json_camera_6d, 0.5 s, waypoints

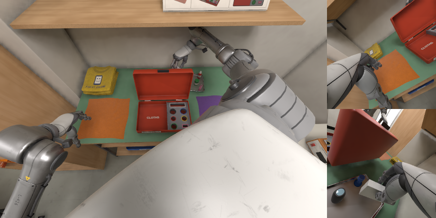R 98 -275 857, -12 55 83, -90 29 -32, 18, tips 16 33 134, 26 65 135, 6 69 135, -11 46 60. L -348 95 547, 0 51 86, 7 86 -50, 104, tips 9 10 133, 25 -112 135, 6 -113 135, -11 -113 131. Base. Head -40 60. Camera 711, 0 -50 -86
{"right": {"position": [0.098, -0.275, 0.857], "rotation": [0.421, 0.783, -0.458, -0.899, 0.293, -0.324], "gripper": 0.018, "thumb": [0.016, 0.033, 0.134], "index": [0.026, 0.065, 0.135], "middle": [0.006, 0.069, 0.135], "ring": [-0.011, 0.046, 0.060]}, "left": {"position": [-0.348, 0.095, 0.547], "rotation": [0.998, -0.058, 0.031, 0.066, 0.861, -0.504], "gripper": 0.104, "thumb": [0.009, 0.010, 0.133], "index": [0.025, -0.112, 0.135], "middle": [0.006, -0.113, 0.135], "ring": [-0.011, -0.113, 0.131]}, "base": [0.000, 0.000, 0.000], "head": [-0.695, 1.040]}

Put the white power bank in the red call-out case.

{"right": {"position": [0.140, -0.278, 0.823], "rotation": [0.084, 0.847, -0.524, -0.985, -0.008, -0.172], "gripper": 0.003, "thumb": [0.017, 0.048, 0.130], "index": [0.025, 0.058, 0.133], "middle": [0.007, 0.062, 0.132], "ring": [-0.011, 0.046, 0.061]}, "left": {"position": [-0.348, 0.095, 0.546], "rotation": [0.998, -0.058, 0.032, 0.066, 0.862, -0.503], "gripper": 0.104, "thumb": [0.009, 0.010, 0.133], "index": [0.025, -0.112, 0.135], "middle": [0.006, -0.113, 0.135], "ring": [-0.011, -0.113, 0.131]}, "base": [0.000, 0.000, 0.000], "head": [-0.694, 1.040]}
